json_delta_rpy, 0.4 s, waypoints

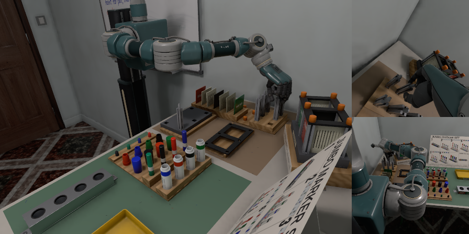R 685 100 110, 1 0 -100, 100 0 1, 13, tips 15 27 124, 15 67 126, 6 43 74, -10 40 66, -22 39 59. Base. Camera 978 -740 490, -63 62 -46, 73 68 -8

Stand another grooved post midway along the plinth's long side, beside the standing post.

{"arm": {"position": {"x": -0.1, "y": -0.3, "z": 1.2}, "grip": 0.08, "thumb": {"thumb_x": 0.0, "thumb_y": 4.0, "thumb_z": 0.0}, "index": {"index_x": 0.0, "index_y": -5.0, "index_z": 0.0}, "middle": {"middle_x": 0.3, "middle_y": -0.3, "middle_z": -0.3}, "ring": {"ring_x": 0.0, "ring_y": 0.1, "ring_z": -0.4}, "little": {"little_x": 0.2, "little_y": 0.0, "little_z": 0.1}}, "base": {"forward": 0.1, "left": 0.0, "turn_left": 0.0}}
